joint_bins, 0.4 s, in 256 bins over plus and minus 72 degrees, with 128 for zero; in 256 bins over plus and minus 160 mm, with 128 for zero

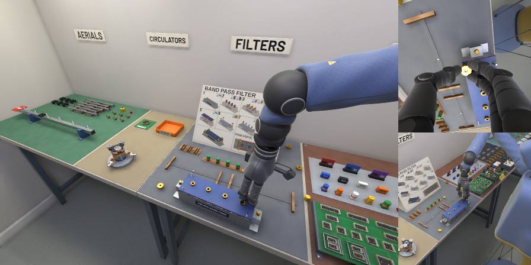R joints 117 25 -107 131 -70 14 38, 536 -26 85, 0 1 -100, -93 38 0, 11, tips 0 -18 176, 15 15 178, -15 17 177. Torso joints 595. Camera 140 24 577, 78 27 -57, 32 -95 0

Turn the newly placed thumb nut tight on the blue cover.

127 129 130 129 126 127 202 1 128 128 128 128 128 128 128 128 128 128
